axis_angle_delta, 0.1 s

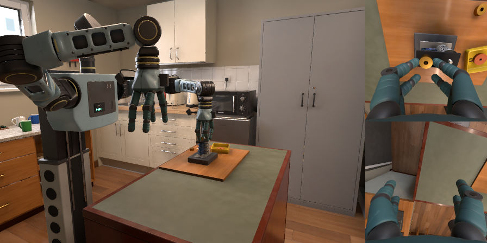R 481 -339 1144, 0 0 -100, 0 100 0, 112, tips 19 -66 131, 19 66 131, -19 66 131, -19 -66 131. L 538 142 990, 0 0 -100, 17 99 0, 23, tips 19 19 131, 19 -20 131, -19 -19 131, -19 19 131. Base. Camera 730 -905 1253, -27 95 -18, 96 27 -1

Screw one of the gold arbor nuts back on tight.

right position: 0.0 0.0 0.0
left position: -0.1 -0.1 -0.1; rotation: 0.03 0.04 -1.00 1.3; gripper: 0.4; thumb: 0.0 -0.8 -0.1; index: 0.0 1.0 -0.2; middle: 0.0 0.9 -0.2; ring: 0.0 -0.9 -0.2
base: 0.0 0.0 0.0
